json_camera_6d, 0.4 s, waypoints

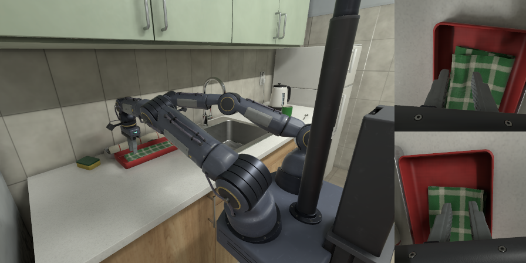R -145 24 1085, -3 84 55, 68 42 -60, 22. L -315 89 948, 3 93 36, -67 -25 70, 30. Base. Camera 480, -4 -93 -36
{"right": {"position": [-0.145, 0.024, 1.085], "rotation": [0.735, -0.350, 0.581, 0.677, 0.422, -0.602], "gripper": 0.022}, "left": {"position": [-0.315, 0.089, 0.948], "rotation": [-0.741, 0.266, -0.616, -0.671, -0.251, 0.698], "gripper": 0.030}, "base": [0.000, 0.000, 0.000]}

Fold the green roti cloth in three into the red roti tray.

{"right": {"position": [-0.093, -0.023, 1.023], "rotation": [0.738, -0.314, 0.597, 0.671, 0.427, -0.606], "gripper": 0.038}, "left": {"position": [-0.280, 0.047, 0.870], "rotation": [-0.741, 0.264, -0.617, -0.671, -0.333, 0.663], "gripper": 0.043}, "base": [0.000, 0.000, 0.000]}
